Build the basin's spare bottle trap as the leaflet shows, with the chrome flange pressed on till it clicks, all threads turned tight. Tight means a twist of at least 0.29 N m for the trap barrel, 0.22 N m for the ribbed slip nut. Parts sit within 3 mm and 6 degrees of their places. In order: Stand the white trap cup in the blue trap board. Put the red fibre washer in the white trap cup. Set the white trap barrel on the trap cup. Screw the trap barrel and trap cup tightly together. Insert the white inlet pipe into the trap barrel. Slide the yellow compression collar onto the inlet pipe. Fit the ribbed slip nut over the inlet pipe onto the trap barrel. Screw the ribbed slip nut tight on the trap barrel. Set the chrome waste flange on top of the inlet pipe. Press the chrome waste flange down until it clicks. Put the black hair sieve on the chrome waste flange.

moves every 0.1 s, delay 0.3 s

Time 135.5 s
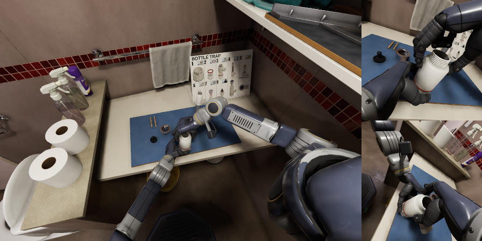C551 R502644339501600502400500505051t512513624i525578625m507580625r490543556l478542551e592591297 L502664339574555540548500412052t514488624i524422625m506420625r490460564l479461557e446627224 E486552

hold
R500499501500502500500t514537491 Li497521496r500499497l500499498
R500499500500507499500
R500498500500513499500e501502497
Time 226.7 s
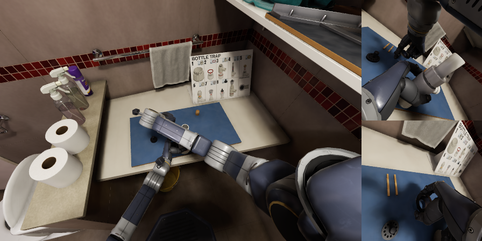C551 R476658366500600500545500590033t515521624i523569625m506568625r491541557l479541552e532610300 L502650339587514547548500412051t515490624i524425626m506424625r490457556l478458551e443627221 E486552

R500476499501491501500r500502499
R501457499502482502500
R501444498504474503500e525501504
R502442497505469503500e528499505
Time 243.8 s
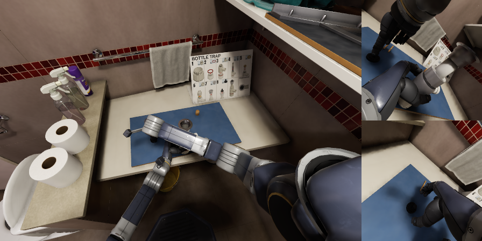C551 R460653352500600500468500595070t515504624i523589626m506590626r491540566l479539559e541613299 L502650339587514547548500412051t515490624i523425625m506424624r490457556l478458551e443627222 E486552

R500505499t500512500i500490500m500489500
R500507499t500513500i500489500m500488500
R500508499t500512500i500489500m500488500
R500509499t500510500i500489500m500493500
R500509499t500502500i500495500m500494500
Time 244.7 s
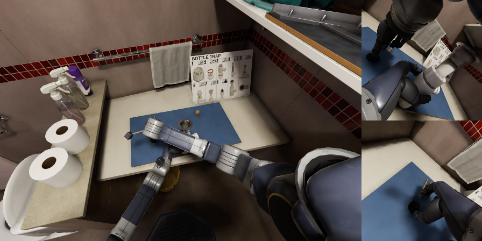C551 R459659353500600500468500595037t515521624i523572626m506574626r491540566l479539559e541613298 L502650339587514547548500412051t515490624i523425625m506424624r490457556l478458551e443627222 E486552

R500503499i500498500m500498500l501500500 Lt503462491i499518496
Rt500505499i500497499m500496499r500500499l500500499
Rt499500500i500501500m501500500r500500501l500500501
Rl500500501
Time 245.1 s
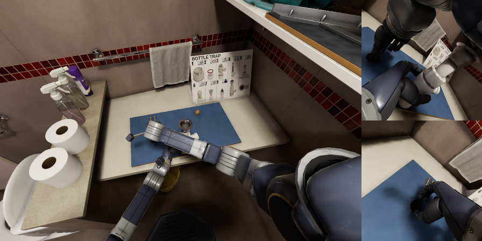C551 R460662353500600500468500595032t515523624i523569625m506571625r490540565l479539559e541614297 L502650339587514547548500412051t515490624i523425625m506424624r490457556l478458551e443627222 E486552

Rt500498501
Rm500501500
hold
hold
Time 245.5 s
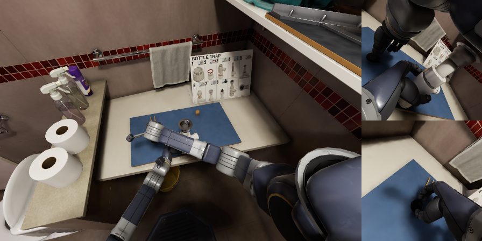C551 R460663353500600500469500595030t515524624i523569625m507569625r490540566l478539560e541614297 L502650339587514547548500412051t515490624i524425625m506424624r490457556l478458551e443627222 E486552

hold
Rt500506500i500495500m500495500
hold
Rt500506500i500495500m500495500
Rt500505500i500495500m500495500
Rt500505500i500495500m500495500
Rt500505500i500495500m500495500
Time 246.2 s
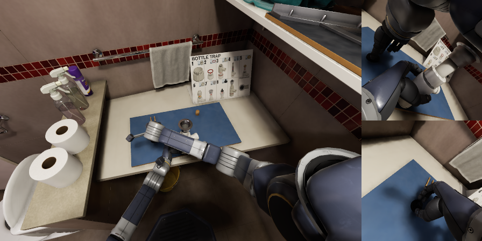C551 R460663353500600500469500595023t515528625i524566625m507566625r490540566l479539560e541614297 L502650339587514547548500412051t515490624i524425625m506424624r490457556l478458551e443627222 E486552

Rt500505500i500495500m500495500
Rt500505500i500495500m500495500
Ri500494500m500495500
Rt500502499i500499499m500499499
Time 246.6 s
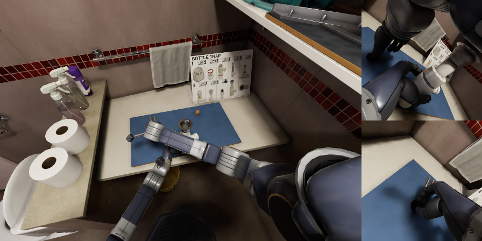C551 R460663353500600500469500595011t515534625i524560626m507560625r490540566l479539560e541614297 L502650339587514547548500412051t515490624i524425625m506424624r490457556l478458551e443627222 E486552

R501499499t500508497i499497498m499497498r500500499l500500499
Rt501514495i499496498m499495497r500500497l501500497
Rt501516495i499493498m499493497
Rr500500497l501501497
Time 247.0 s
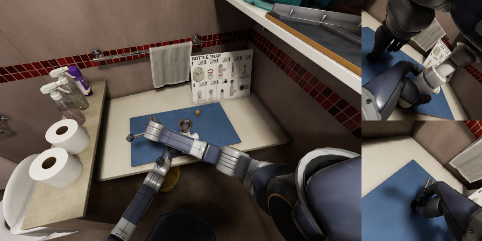C551 R460663353500600500469500595008t515535625i524557626m507558626r490540566l479539560e541614297 L502650339587514547548500412051t515490624i524425625m506424624r490457556l478458551e443627222 E486552

R500495499t501513495i498492497r500500497l501500497
R500486499m500492496l501500498
R500480500r500500497l500500498
R500479499t501511496i499495498m500494497l500500498
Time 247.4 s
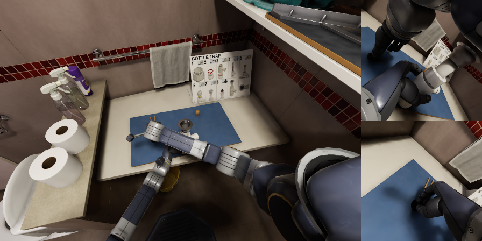C551 R460662353500600500469500595004t515538624i524557625m506558625r490540563l479540557e541614297 L502650339587514547548500412051t515490624i524425625m506424624r490457556l478458551e443627222 E486552

R500484499t501509497m500495498r500501497l500500498
R500493499r500501497l500501498
Rl500501498
Rr500501498
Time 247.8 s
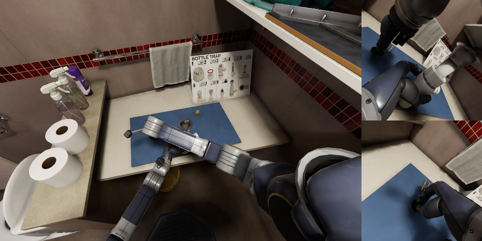C551 R460654353500600500469500595005t515537624i524557625m506558625r490540560l479540554e541613298 L502650339587514547548500412051t515490624i524425625m506424624r490457556l478458551e443627222 E486552

hold
R500495499500499500500r500501499l500501499
R500487499500498500500
R501471499500496501500e503492510
R501452499500493501500r499501499e504487517
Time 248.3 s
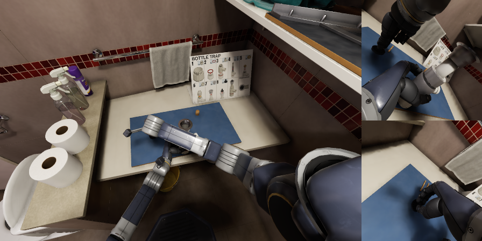C551 R460654353500600500469500595005t515537624i524557625m506558625r490541557l478540552e541613299 L502650339587514547548500412051t515490624i524425625m506424624r490457556l478458551e443627222 E486552

R501440500500490500500e501482521
R500436499500487500500t501511497m500494498e499479523
R502435498500485500500t501512496i498494498m500494497r500501500e500476523
R505436497500484500500t501514496i498493498m500493497e501474523
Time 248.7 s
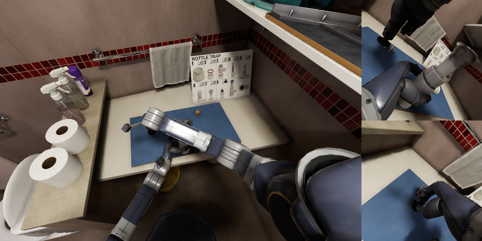C551 R460641353499600500462500593005t515537624i524557625m506558625r490542556l478541551e542610303 L502650339587514547548500412051t515490624i524425625m506424624r490457556l478458551e443627221 E486552

R513438495501484500500e506475520
R523442492501484501500e512478516
R536454487500483501500t501513495
R549471483500483500500
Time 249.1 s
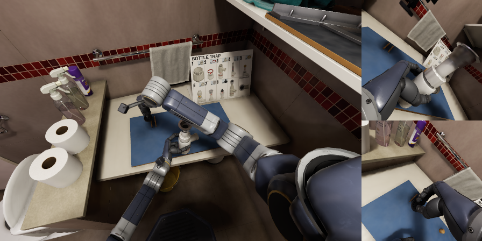C551 R461612352499600501443499582005t515537624i524557625m506558625r490543556l478542551e543599313 L502650339587514547548500412051t515490624i524425625m506424624r490457556l478458551e443627221 E486552

R558487480500485500500
R561498479499486500500
R555511481499487500500
R543527484500489500500
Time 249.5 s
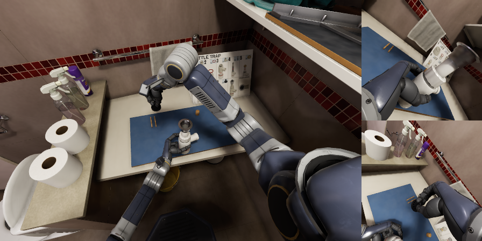C551 R476592347498600502424497565005t515538624i524557626m506558625r490543556l478542551e552594316 L502650339587514547548500412051t515490624i524425625m506424624r490457556l478458551e443627221 E486552

R526532489500492500500
R510525495499496500500
R501514499499498500500e503506490
R499506499
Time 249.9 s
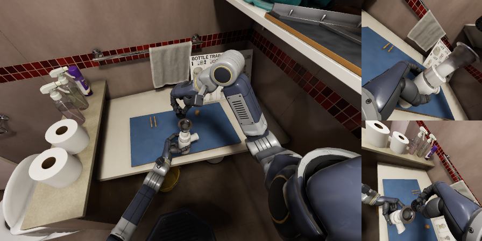C551 R499597339498600503412497548005t515538624i524557625m506558625r490543556l478542551e566605303 L501650339587514547548500412051t515490624i524425625m506424624r490457556l478458551e443627222 E486552

R500501499500500499500
hold
hold
R498503499
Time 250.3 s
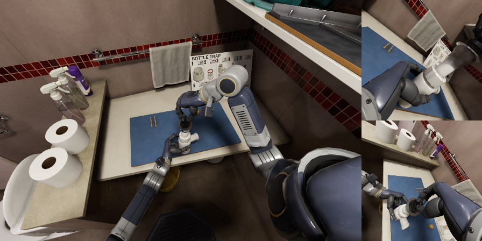C551 R502604338497600502410497544005t515538624i524557625m506558625r490543556l478542551e569610296 L502650339587514547548500412051t515490624i524425625m506424624r490457556l478458551e443627222 E486552

R497506500499501499500
R498507499
R499506499500500499500
R500506499
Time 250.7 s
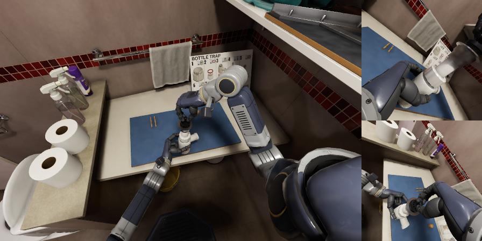C551 R502605338498600502410498544005t515538624i524557625m506558625r490543556l478542551e568610296 L501650339587514547548500412051t515490624i524425625m506424624r490457556l478458551e443627222 E486552

R500506498
R500506498
R499505499 Lt504462491
R499503499
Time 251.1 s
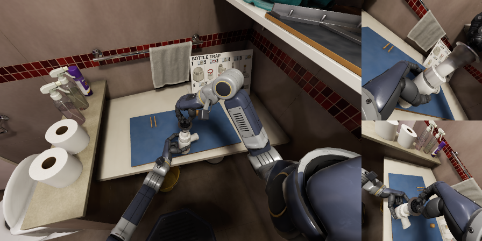C551 R502608338500600501411499545005t515538624i524557625m506558625r490543556l478542551e568611294 L502650339587514547548500412051t515490624i524425625m506424624r490457556l478458551e443627222 E486552

hold
hold
Rt500509497i499494498m500495498 Lt502471495i499513497m499514496
R500499499t500503499i500498499m500498499 Lt501490499i500505499m500505499
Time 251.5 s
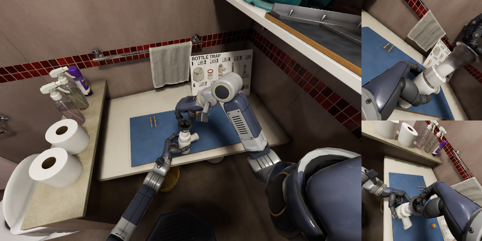C551 R502610338499600501411499545005t515538624i524557625m506558625r490543556l478542551e568613293 L502650339587514547548500412051t515490624i524425625m506424624r490457556l478458551e443627222 E486552

Rt500499500i500501500m500501500 Lt500501500i500499500m500499500
Rt500498500i500503500m500502500 Lt500502500i500498500m500498500
Rt500497500i499504500m500503500 Lt500502500i500497500m500497500
R500498498t500496500i500504500m500504500 L499499498t500503500i500496500m500496500
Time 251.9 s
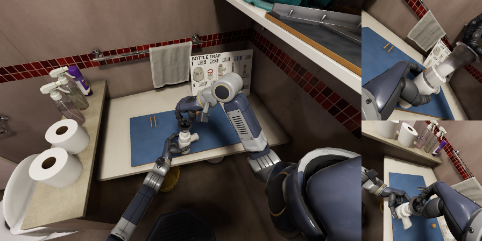C551 R502610338499600501411499545006t515537624i524557625m506558625r490543556l478542551e568613292 L501650339587514547548500412053t515492624i524424625m506424625r490457556l478458551e443627222 E486552

R500494498t500489500i500511500m500512500r500498504l500499504 L495498497t500508499i500487500m500488500r500502504l501502503
R500488499t500481500i500518500m500519500r500499503l500499503 L490497494t500514500i500480500m500481501r500501504l500501503
R503481496i500516500m500515500r500498507l501498506 L483497489t500511500i500482500m500483501r500502507l501502505
R509477493r500500504l501500503 L476496485m500490500l500501503
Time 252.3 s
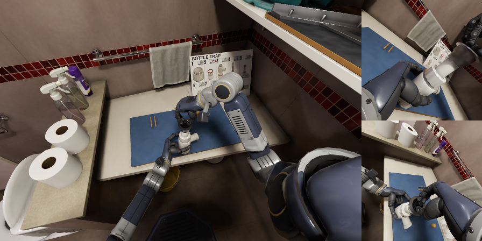C551 R502610338500600501411499545014t515533624i524562625m506562625r490543556l478541551e568613293 L501650339587514547548500412061t515495624i524420625m506419625r490457556l478458551e443627221 E486552

R518481488r500500504l500500503e512492503 L472496483r500500504l500500502
R526489483r500500502l500500502e523495492 L470495483r500500502l500500502
R529495481t500499500r500500502e530495485 L470495483t500499500r500500502
R528497481e531495482 L473496484r500500502
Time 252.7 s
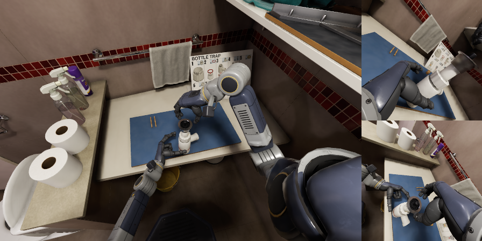C551 R505602336499600501411499545049t515515624i524579626m506579625r490541563l478540557e569609297 L493648334587514547548500412092t515507624i524400625m506401625r490460563l478460556e445626214 E486552

R521498485r500499501l501500501e523495484 L479497488r500500502l501500502
R513498491r500499501e515497490 L486497492
R506499496e507498496 L492498496
Rr500500501 Ll500501501
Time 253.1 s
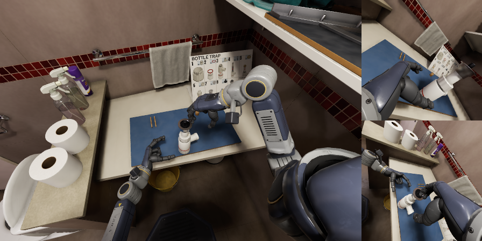C551 R517600329499600501411499545050t515514624i524579626m506579625r490541565l478540558e580607291 L480646328587514547548500412092t515506624i524400625m506400625r490459565l478460558e447624206 E486552

hold
hold
R500499498 L500500499
hold
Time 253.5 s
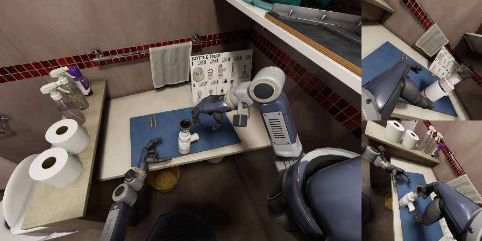C551 R520599327499600501411499545050t515514624i524579626m506579625r490540566l479540559e585606288 L477646326587514547548500412092t515506624i524400625m506400625r490460566l479461560e448623204 E486552

hold
hold
hold
hold
hold
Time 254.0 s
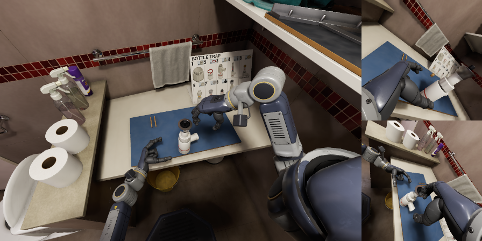C551 R520599327500600501411499545050t515514624i524579626m506579625r490541566l479540559e584606288 L478646326587514547548500412092t515506624i524400625m506400625r490460566l478461560e448623204 E486552

hold
hold
hold
hold
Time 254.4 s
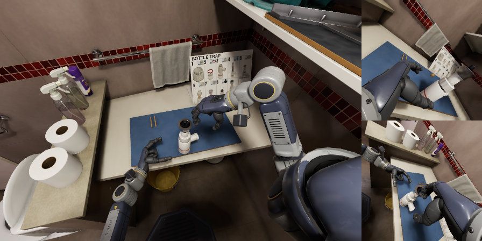C551 R520599327500600501411499545050t515514624i524579626m506579625r490541566l479540559e584606288 L478646326587514547548500412092t515506624i524400625m506400625r490460566l478461560e448623204 E486552

hold
hold
hold
hold
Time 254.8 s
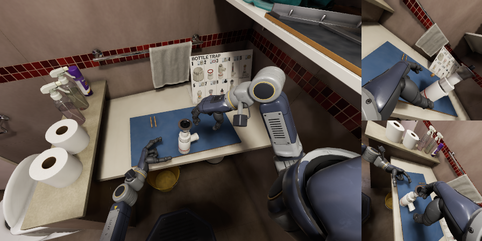C551 R520599327500600501411499545050t515514624i524579626m506579625r490541566l479540559e584606288 L478646326587514547548500412092t515506624i524400625m506400625r490460566l478461560e448623204 E486552

done
